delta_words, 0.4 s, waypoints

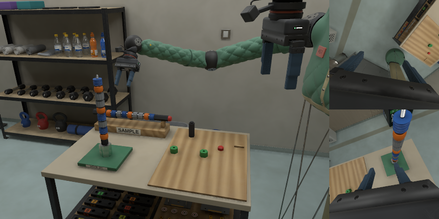R -205 360 1242, -24 79 -57, -92 -1 39, 54. L 245 160 589, 0 100 0, -7 0 100, 110. Base. Camera 1503, -1 37 93, 100 2 0

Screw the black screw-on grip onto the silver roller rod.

R right 121 down 82 away 43 tipaway 13 ccw 24 tipright 3 L right 1 tipaway 0 B500500500
